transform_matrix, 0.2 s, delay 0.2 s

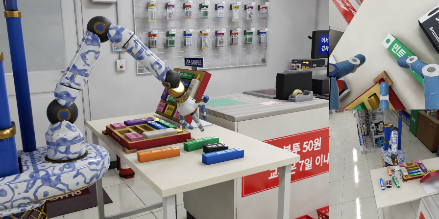R 603 -86 91, 56 9 -82, -80 -20 -56, 62, tips 0 -46 147, 31 18 147, -31 18 147. Base. Camera -122 -1211 436, 44 88 -20, 89 -45 -3
matrix: 0.212 -0.801 0.560 0.603 -0.976 -0.198 0.086 -0.086 0.041 -0.565 -0.824 0.091; gripper: 0.062; thumb: 0.000 -0.046 0.147; index: 0.031 0.018 0.147; middle: -0.031 0.018 0.147
base: 0.000 0.000 0.000

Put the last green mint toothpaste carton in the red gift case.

matrix: 0.102 -0.778 0.620 0.613 -0.995 -0.074 0.071 -0.120 -0.009 -0.624 -0.782 0.073; gripper: 0.039; thumb: 0.000 -0.036 0.147; index: 0.031 0.017 0.147
